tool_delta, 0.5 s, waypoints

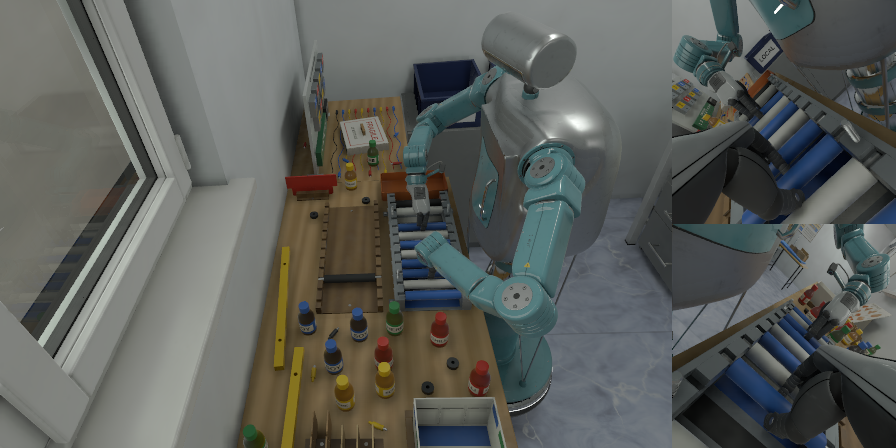R 183 971 1081, 0 100 0, -4 0 -100, 12, tips 15 28 124, 15 65 126, 7 44 63. L 177 970 882, -2 100 1, -4 1 -100, 12, tips 15 -27 125, 15 -63 125, 6 -44 63. Base. Camera 1013, -6 65 75, 100 9 0

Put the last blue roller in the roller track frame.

R500500486500500500505t500498500i500504500m500500502 L467500450500500499504t500501500i500496500m500500505 B500500500
